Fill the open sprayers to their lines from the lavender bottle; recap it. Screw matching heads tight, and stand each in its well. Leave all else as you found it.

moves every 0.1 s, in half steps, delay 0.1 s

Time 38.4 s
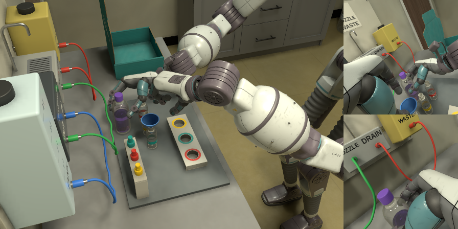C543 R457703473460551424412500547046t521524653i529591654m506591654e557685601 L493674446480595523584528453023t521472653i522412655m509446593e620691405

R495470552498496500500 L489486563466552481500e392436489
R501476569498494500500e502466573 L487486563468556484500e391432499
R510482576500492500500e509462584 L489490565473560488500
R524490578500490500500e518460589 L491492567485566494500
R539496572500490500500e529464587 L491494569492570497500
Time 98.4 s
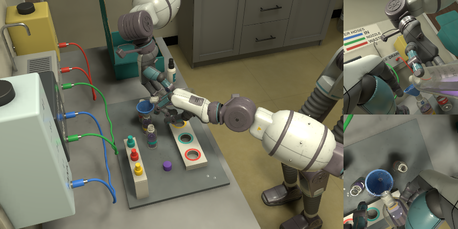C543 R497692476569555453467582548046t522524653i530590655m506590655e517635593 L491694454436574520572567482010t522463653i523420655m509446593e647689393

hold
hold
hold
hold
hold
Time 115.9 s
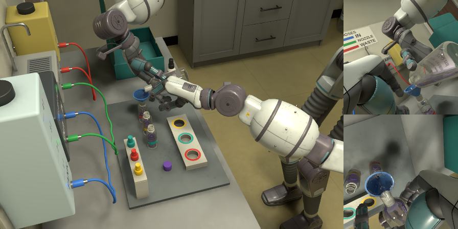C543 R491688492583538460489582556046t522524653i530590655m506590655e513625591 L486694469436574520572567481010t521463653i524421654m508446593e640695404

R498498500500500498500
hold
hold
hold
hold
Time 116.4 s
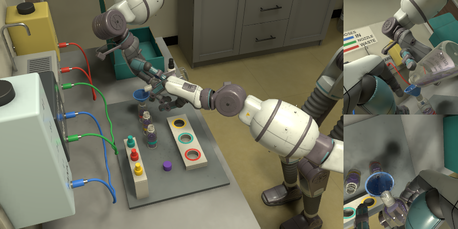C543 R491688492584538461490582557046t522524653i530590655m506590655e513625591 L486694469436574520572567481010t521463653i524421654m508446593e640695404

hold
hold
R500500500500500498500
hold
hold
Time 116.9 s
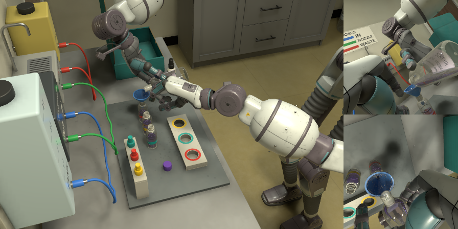C543 R491688492584537461490582557046t522524653i530590655m506590655e513625590 L486694469436574520572567481010t521463653i524421654m508446593e640695404

hold
R500498500
hold
hold
hold
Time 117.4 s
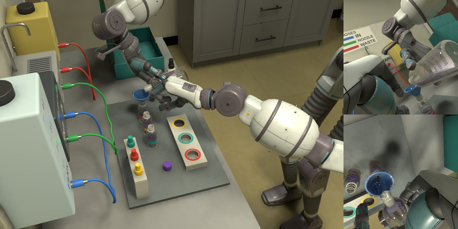C543 R491688492584537461491582557046t522524653i530590655m506590655e513625590 L486694469436574520572567481010t521463653i524421654m508446593e640695404

R500500500502500498500
hold
hold
hold
R500500500498500502500
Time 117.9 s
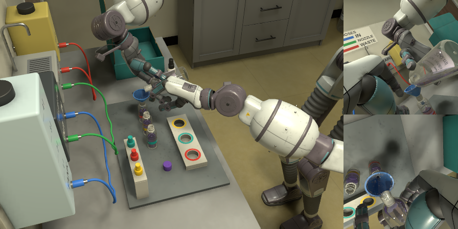C543 R491688492584537461491581557046t522524653i530590655m506590655e513625590 L486694469436574520572567481010t521463653i524421654m508446593e640695404

R502504500494500511500
R506510503491500521500
R507512505491500525500
R505510505491500523500
R504508503494500517500
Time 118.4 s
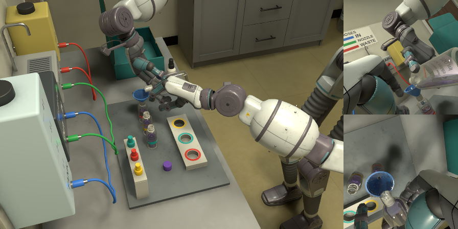C543 R491690492579545459480583553046t522524653i530590655m506590655e514625596 L486694469436574520572567481010t521463653i524421654m508446593e640695404

R502506500494500513500
hold
hold
hold
hold
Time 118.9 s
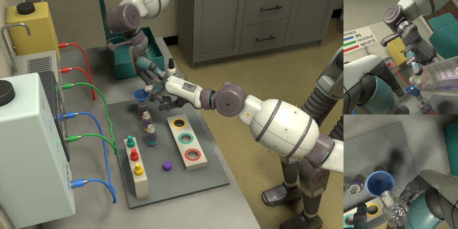C543 R492691492575550457473583550046t522524653i530590655m506590655e515625601 L486694469436574520572567481010t521463653i524421654m508446593e640695404

R500500500
hold
hold
hold
hold
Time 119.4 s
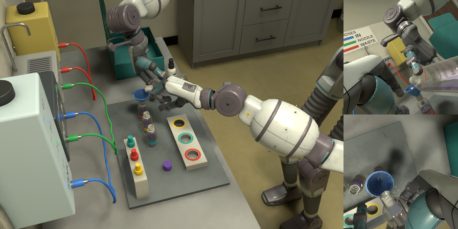C543 R492691492575550457474583550046t522524653i530590655m506590655e515626601 L486694469436574520572567481010t521463653i524421654m508446593e640695404

hold
hold
hold
hold
hold
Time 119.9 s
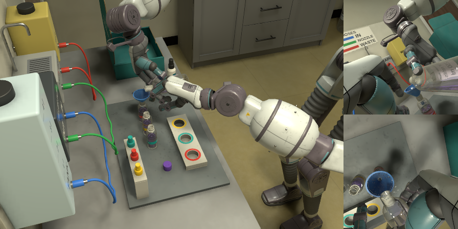C543 R492691492575550457474583550046t522524653i530590655m506590655e515626601 L486694469436574520572567481010t521463653i524421654m508446593e640695404

hold
hold
hold
hold
hold
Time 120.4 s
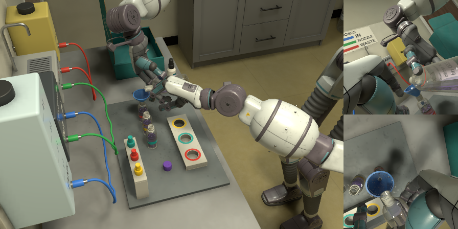C543 R492691492575550457474583550046t522524653i530590655m506590655e515626601 L486694469436574520572567481010t521463653i524421654m508446593e640695404

hold
hold
hold
hold
hold
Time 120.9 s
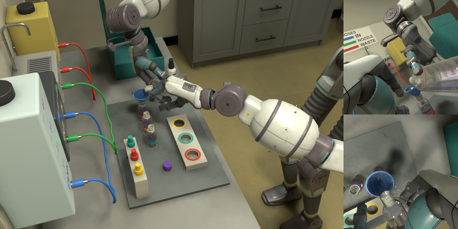C543 R492691492575550457474583550046t522524653i530590655m506590655e515625601 L486694469436574520572567481010t521463653i524421654m508446593e640695404

hold
hold
hold
R500500500499500504500 L501496490499500496500t500505500i499496500
R502502500497500508500 L503492476495502489500t500508500i499492500
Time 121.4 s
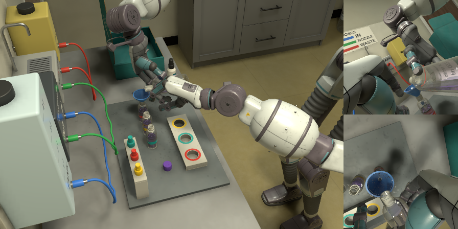C543 R492691492575550457473583550046t522524653i530590655m506590655e515626601 L486694469436574520572567481010t521463653i524420654m508446593e640695404

R504506503494500515500 L504482452493504481500t500509500i498491500
R506508503491500523500 L509480431488506470500
R508510503488502531500e519494553 L510480411485508462500i499497500
R509510505485502536500 L512484399482510453500
R513512510485500538500 L513492393479510449500
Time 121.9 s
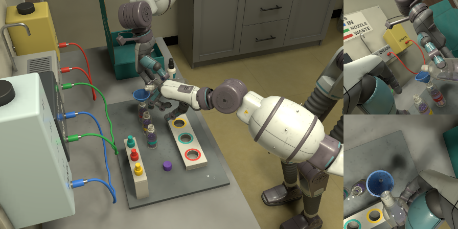C543 R492694492565560453459580544046t522524653i530590655m506590655e518625608 L489690453455588515584547473024t521472653i522411655m508446593e633679384

R512512514484500540500 L512500395479510447500
R516512518484500540500 L511512407480510451500
R517510524482500540500 L507522418484508457500
R519510527482502540500 L506540442488506468500
R517510526482502542500 L503556464493504479500
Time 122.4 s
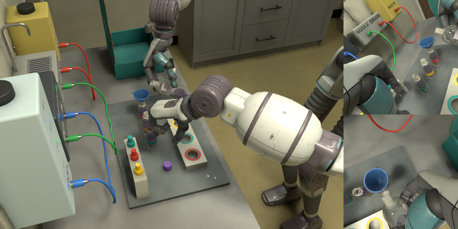C543 R495697496542571444433566534046t522524653i530590655m506590655e526626624 L494693429494600502593507463024t521473653i522411654m508446593e622655368

R517510524484504540500e545508559 L502568484495502489500
R513510520487508539500e540510548 L501564494
R508506513491516535500 L500548500
R505506507496524532500 L500530500
R500504498500532530500 L500514500
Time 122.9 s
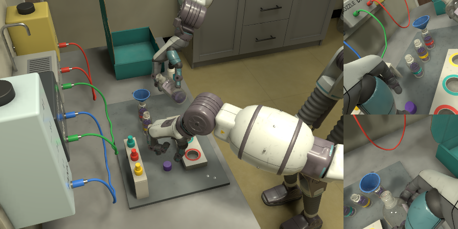C543 R497699501512574434417543534046t522524653i530590655m506590655e537629638 L494707426501600500592499461024t521473653i522411654m508446593e621657369

R499504494500536528500
R495502491500538526500
R495504493502538527500e489552450
R495504493502538527500
R495504491502538527500e506584438
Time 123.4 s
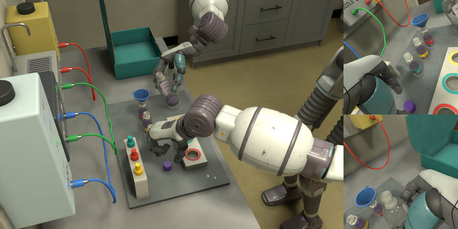C543 R494700500474573437423523559046t522524653i530590655m506590655e537640631 L494708426500600500592499461024t521473653i522411654m508446593e621657370

R495508489502538527500e525610433
R495508489502540527500e538620426
R495506491502540527500e543616423
R495508491502538527500e547608420
R495514493503534525500e546594426
